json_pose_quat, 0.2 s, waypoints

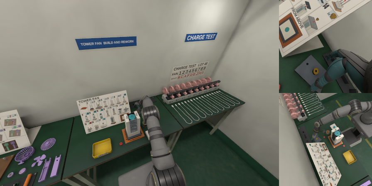R 662 -97 55, 0 0 -100, 93 37 0, 81, tips 12 -11 103, 20 88 105, 5 90 106. Base. Camera 22 127 777, 75 -29 -60, -36 -93 0
{"arm": {"position": [0.662, -0.097, 0.055], "rotation": [0.001, -0.562, -0.827, 0.001], "gripper": 0.081, "thumb": [0.012, -0.011, 0.103], "index": [0.020, 0.088, 0.105], "middle": [0.005, 0.090, 0.106]}, "base": [0.000, 0.000, 0.000]}

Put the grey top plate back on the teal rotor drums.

{"arm": {"position": [0.662, -0.098, 0.052], "rotation": [-0.001, -0.563, -0.827, 0.001], "thumb": [0.013, -0.010, 0.103], "index": [0.020, 0.090, 0.105]}}
